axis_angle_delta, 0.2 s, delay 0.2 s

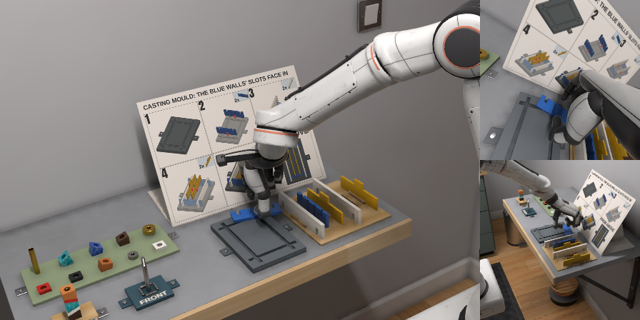R 612 181 36, 1 0 -100, 97 -26 1, 29, tips 23 32 155, 23 101 156, 9 62 106, -14 57 94, -30 55 85. Camera -462 752 803, 79 -40 -47, -48 -87 -8

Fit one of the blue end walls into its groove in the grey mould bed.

position: 0.0 0.1 -0.4; rotation: -0.41 -0.78 0.48 0.1; gripper: 2.8; thumb: 0.0 0.0 0.0; index: 0.0 0.0 0.0; middle: 0.0 0.0 0.0; ring: 0.0 0.0 0.0; little: 0.0 0.0 0.0
